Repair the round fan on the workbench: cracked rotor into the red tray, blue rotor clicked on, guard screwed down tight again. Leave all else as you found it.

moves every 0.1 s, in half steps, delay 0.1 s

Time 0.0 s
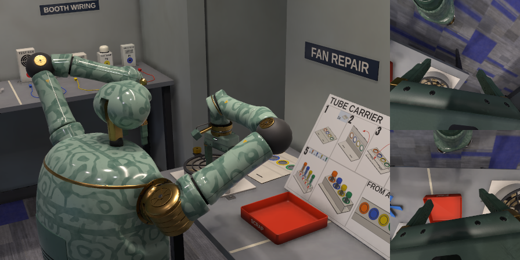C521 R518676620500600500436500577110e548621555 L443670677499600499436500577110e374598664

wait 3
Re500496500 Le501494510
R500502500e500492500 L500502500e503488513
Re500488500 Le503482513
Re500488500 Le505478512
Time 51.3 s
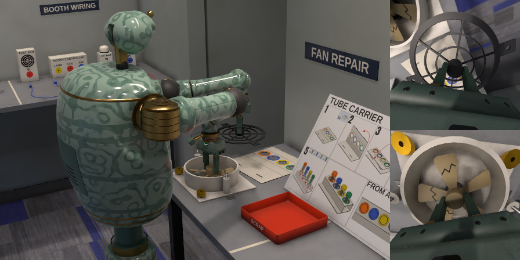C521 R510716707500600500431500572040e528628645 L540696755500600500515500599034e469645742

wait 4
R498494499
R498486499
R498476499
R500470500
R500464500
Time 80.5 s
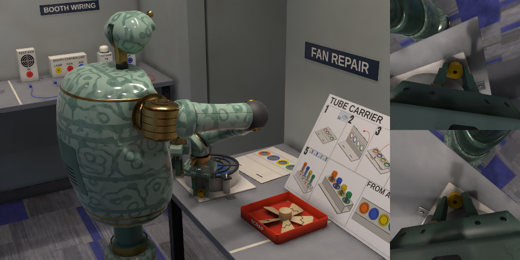C521 R500723673500600500404500529034e542631626 L477722721500600500514500599034e414665756

R500414500500500500508 L500414500500500500508
R504410501 L502408501500496500500
R512422502 L508422506499488502500
R531452507 L523450516499464502500
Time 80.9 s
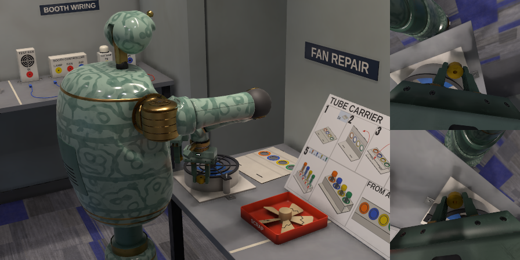C521 R501708673500600501404500529035e544621625 L477708721501600500513500599034e416659760

R551480514 L540478527500438500500
R567496519 L550494534500422500500e531494500
R572498520 L555498537500416500500e531498497
R570500519 L553498539501414498500
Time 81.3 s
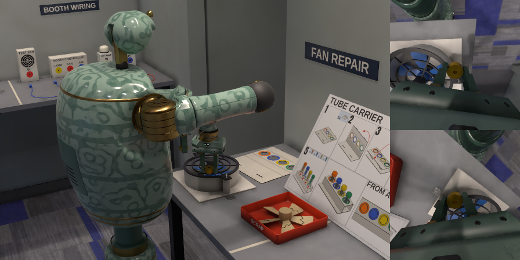C521 R512702676499600500404499529035e546616620 L486702727499600500468500595034e424654762

R561502517 L550500536501418498500
R542506512 L537504528500440497500
R522508505 L521508515500466497500
L506506505501486498500
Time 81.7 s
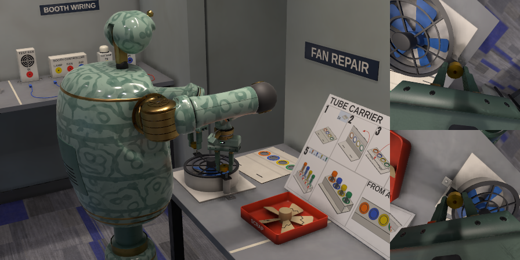C521 R523703679499600500404500529035e547616619 L495703734500600500426500567034e429653761

R500500500
hold
L500500500500500500500
L500500500
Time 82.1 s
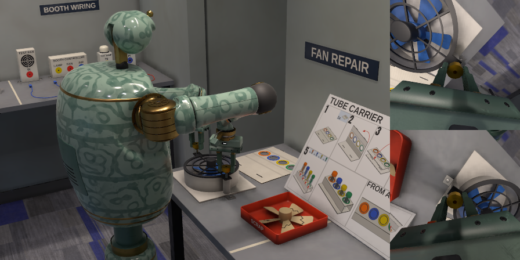C521 R524704679500600500404500529035e547617619 L496703734500600500424500565034e429653761

hold
hold
R498500499500500500490 L498498499500500500490
R498502499 L498500499
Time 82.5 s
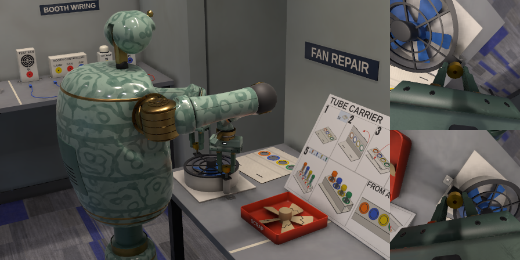C521 R524704679500600500404500529034e547617619 L496703734500600500423500564034e429653761

R498506499 L498506499
R498510499 L498512499
R498514499 L500514500
R500514500 L500514500
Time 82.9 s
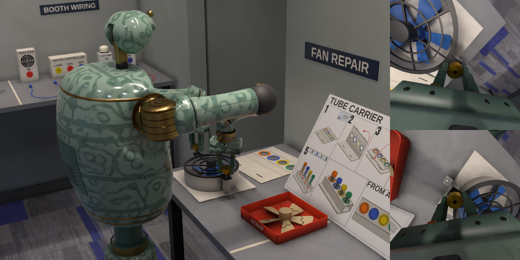C521 R523705679500600500404500529034e547618619 L496705734500600500423500564033e429654761

R500512500 L498512499
R498508499 L498506499
L500502497
hold
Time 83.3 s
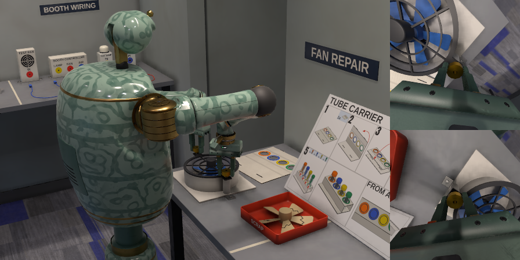C521 R523708679500600500404500529034e547619620 L496707734500600501423499564033e428655760

hold
R500502500500536500500e504516493 L498498499500538500500
R500502500500576500500 L498498499500578500500
R498502499500602500500 L498498499499602502500e498516493
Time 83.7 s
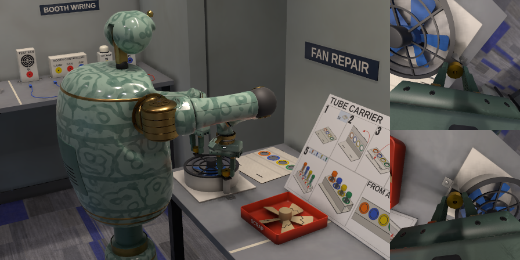C521 R524708679500600500410500544034e547620619 L496707734500600501436500577033e429655760

R497500500500612500500 L498498499499610502500
R497500500500616500500 L498498499499616502500
R497500500499618502500 L498498499500616503500
R497500500499618502500 L498498499500616503500
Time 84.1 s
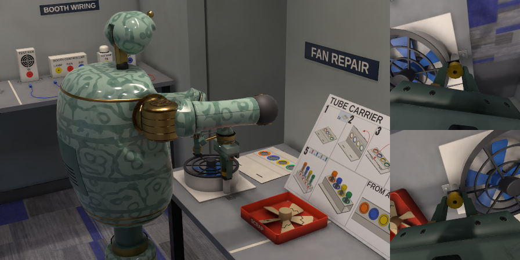C521 R524708679500600500468500595034e548625617 L496708734501600500510500600033e428658759

R497500500499618502500 L498498499500616503500e502516488
R497500500499618502500 L498498499500616503500
R497500500499616502500e498538490 L498500499502616501500
R497500503499616502500 L498500499503618503500
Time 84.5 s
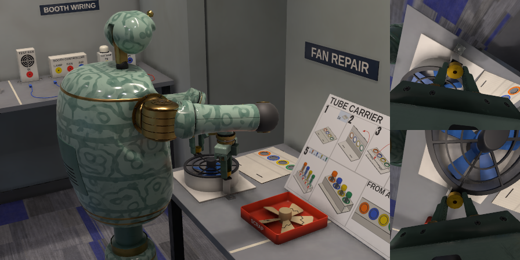C521 R524708679501600500558499582034e548632614 L496708734501600499586500551033e427662757

R497500503500618503500 L498500499503618503500
R497500503500618503500 L498500499503616503500e503514490
R497500503500618503500 L498500499503616503500
R497500503500618503500 L498500499503616503500
